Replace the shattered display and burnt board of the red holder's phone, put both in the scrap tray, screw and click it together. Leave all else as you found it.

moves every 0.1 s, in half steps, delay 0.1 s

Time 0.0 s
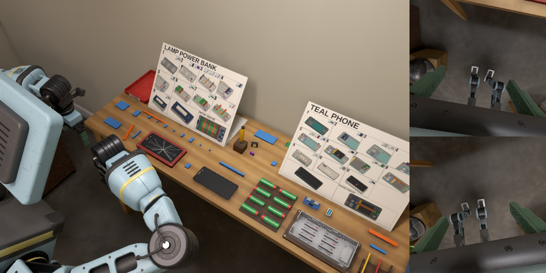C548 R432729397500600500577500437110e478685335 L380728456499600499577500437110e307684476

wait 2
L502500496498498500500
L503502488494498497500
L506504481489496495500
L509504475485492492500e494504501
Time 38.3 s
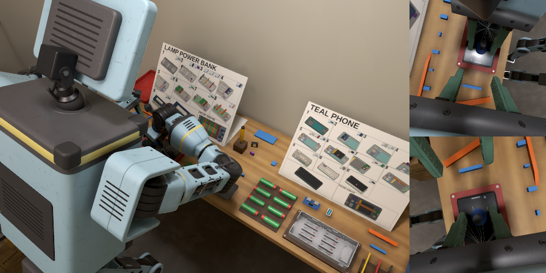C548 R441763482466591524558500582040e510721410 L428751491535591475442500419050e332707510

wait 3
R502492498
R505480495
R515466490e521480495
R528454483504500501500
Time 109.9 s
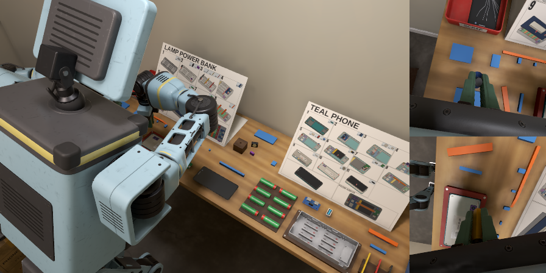C548 R440751493500600500494500600013e494684439 L401752525525591534581500441010e311698502

R502504500500384498500
R500504500502384498500
R500504500502382500500e498496502
R500504502500382500500
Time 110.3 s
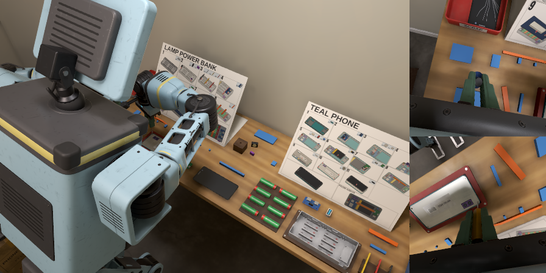C548 R440751493500600500421500561013e493682439 L401752525525590534581500441010e311698502

R500504502500382498500
R500504500502390498500e500496502
R500504500502430500500
R500504500502474500500
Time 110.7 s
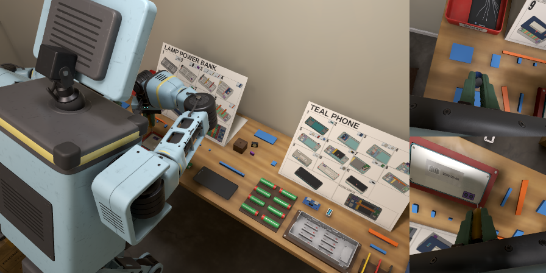C548 R440751493501600499400501495013e493682440 L401752525525591534581500441010e311698502

hold
R500504502500498500500
hold
hold
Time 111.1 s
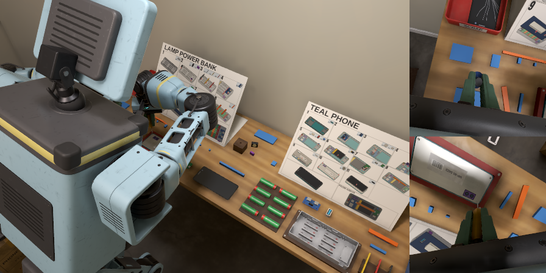C548 R440751494501600499400501492013e493682440 L401752525525590534581500441010e311698502

R500498500
R500494500500506500500
R500494500500546500500
R500498500500590500500e500500498
R500500500500612500500
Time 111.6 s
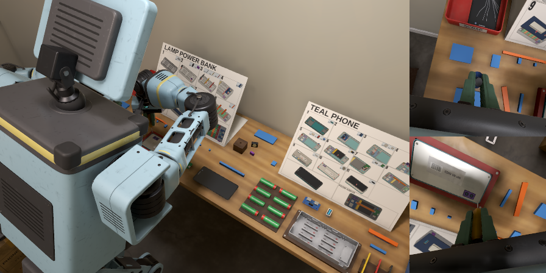C548 R440751494501600499400501506013e493682440 L401752525525591534581500441010e311698502

R502500500498616500500e500500500
R502502500498616502500
R500500500500616500500
R500498498498614500500e500500498
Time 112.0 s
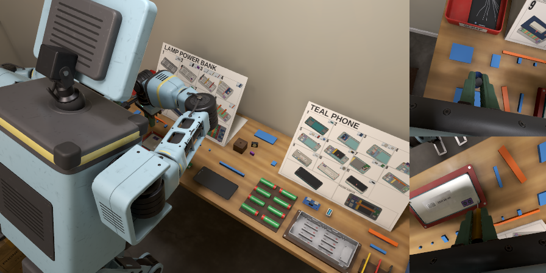C548 R440751494500600500447501585013e493683439 L401752525525591534581500441010e311698502

R500500498498614500500
R500500500498614500500
R498502498498616500500e500506500
R500500500500616500500
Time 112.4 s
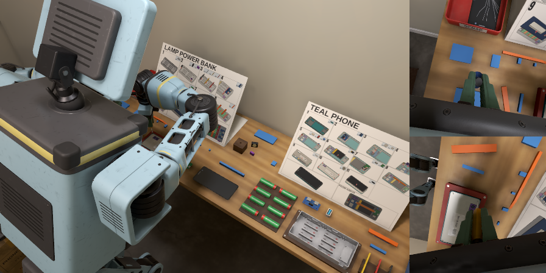C548 R440751493501600499529501596013e493683439 L401752525525591534581500441010e311698502

R500500500500616500500
R500500500500614502500e502502498
R500500500498614500500
R500500500498616500500
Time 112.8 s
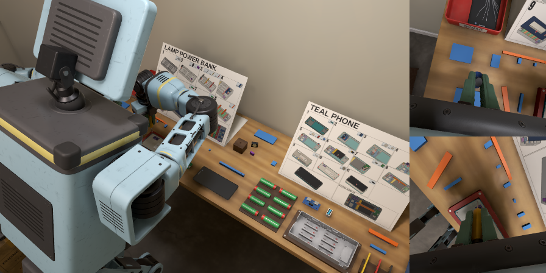C548 R440751493501600500591500541013e493684439 L401752525525590534581500442010e311698502

R498502500500616500500e500508498
R500500500500614500500
R500498500500616502500e500504500
R500500500500616502500
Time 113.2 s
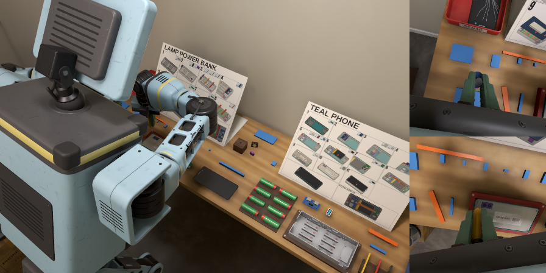C548 R440751493501600500595499468013e493686439 L401752525525590534581500441010e311698502

R500500500498616500500
R500502500498616500500e498508500
R498500500500606500500
R498504500500566500500
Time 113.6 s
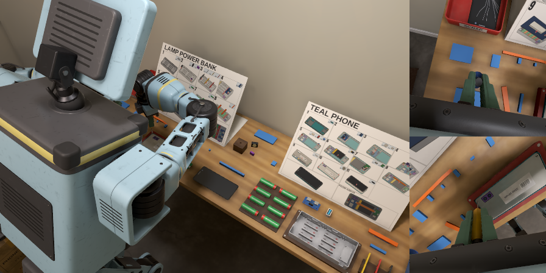C548 R440751493501600499528499404013e493688438 L401752525525591534581500441010e311698502

R500508500500518500500
R502506500500458500500
R500504500500410500500e502492502
R500504500500388500500
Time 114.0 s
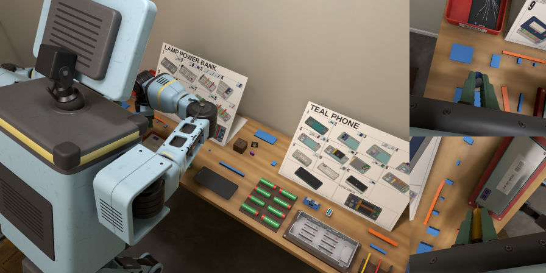C548 R440751493501600500531499405013e493688439 L401752525525590534581500441010e311698502

R500504500502384500500
R500504498502382500500e500490500
R500504498502384500500
R500504500500382498500
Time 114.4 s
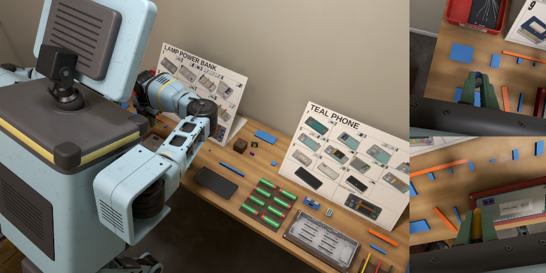C548 R440751493500600500592500460013e494686438 L401752525525590535581500442010e311697502

R500504500500384498500e498494504
R502504500500384500500
R502504500500382500500
R502504500500382498500e498492502
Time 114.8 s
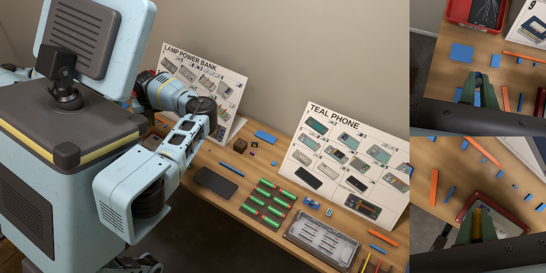C548 R440751493500600500594500533013e493685439 L401752525525591534581500441010e311698502

R500504500502384498500
R502504500502384498500
R502504500500384500500e500494502
R502504500500384500500
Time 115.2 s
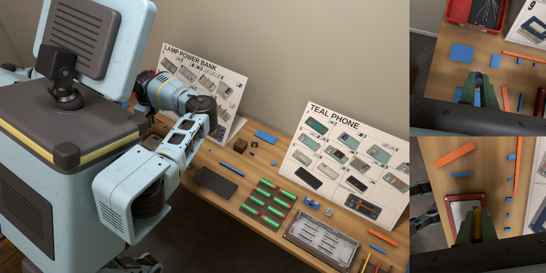C548 R440751493500600500526500597013e493683439 L401752525525590534581500441010e311698502

R500504500502384498500
R500504500502384498500e498494502
R502504500502382498500
R500504502500384500500
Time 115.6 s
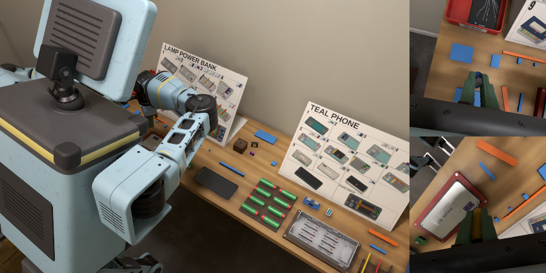C548 R440751493500600500444501583013e493682439 L401752525525591534581500441010e311698502

R500504502500384498500e496498501
R500504500502384498500
R500504500502390500500
R500504500500430500500
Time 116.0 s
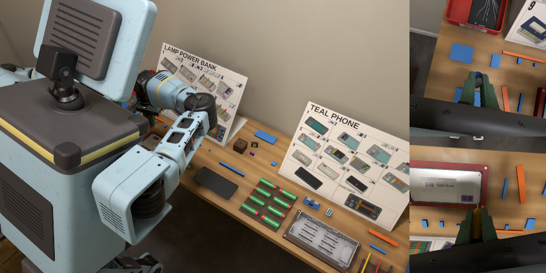C548 R440751493501600499403501522013e493682440 L401752525525590534581500441010e311698502

R500504502500474500500
Re498494500
hold
R500504500
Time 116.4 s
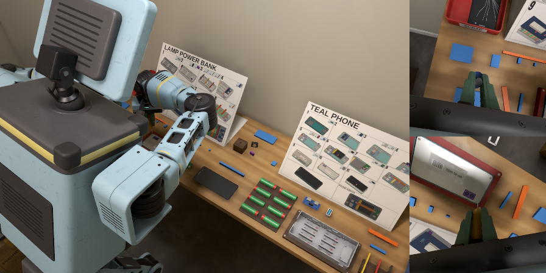C548 R440751494501600499400500492013e493681440 L401752525525590534581500441010e311698502

hold
R500498500
R500494500500508500500
R500494500500548500500
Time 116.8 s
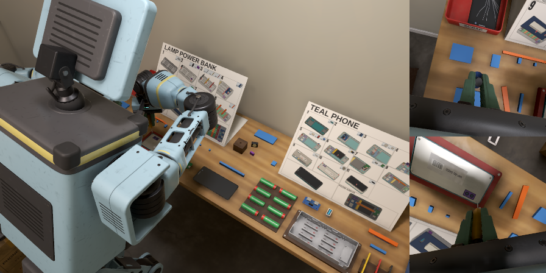C548 R440751494501600499400501492013e493681440 L401752525525591534581500441010e311698502

R500498500500590500500
R500500500500610500500e500500500
R502500500498616500500
R500500500498616500500
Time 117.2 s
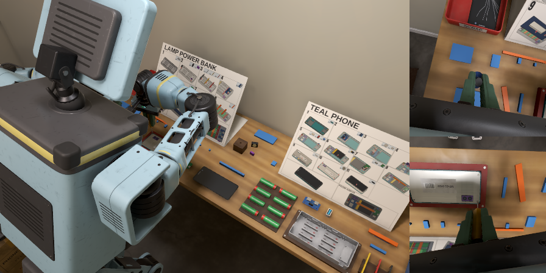C548 R440751494501600500411501545013e493681439 L401752525525591534581500441010e311698502

R500500500500614500500e502502500
R500500498500614500500
R500500498498616502500e502500498
R500500500498616502500
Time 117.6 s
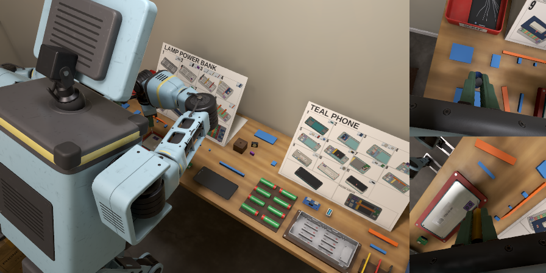C548 R440751493501600500486500599013e493682439 L401752525525591534581500441010e311698502

R500500500498616500500
R498502498498614500500e500504500
R500500500500616500500
R500498500500616500500
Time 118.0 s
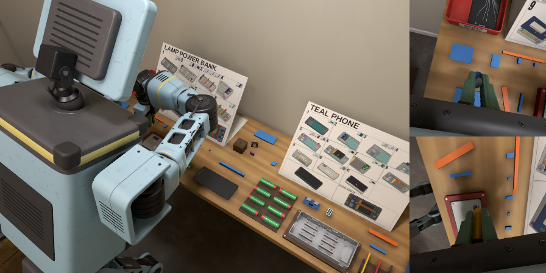C548 R440751493501600499566500575013e493683439 L401752525525591534581500441010e311698502

R500500500498614500500e500504498
R500500500498616500500
R500500500500616500500
R498500500500616502500e502506498
